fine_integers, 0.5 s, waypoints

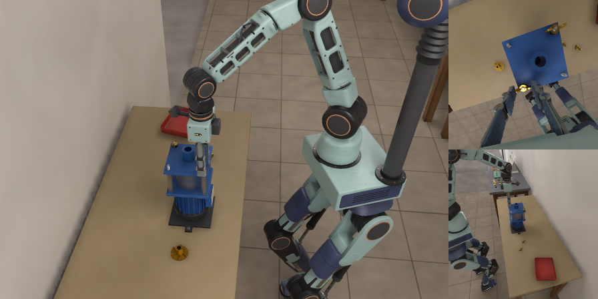R 459 -5 274, 0 0 -100, -39 -92 0, 40. Base. Camera 649 969 1212, -19 -72 -66, -97 25 0
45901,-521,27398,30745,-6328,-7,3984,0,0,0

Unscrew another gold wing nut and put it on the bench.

45941,-491,27295,29581,10454,-166,2900,-3,33,1
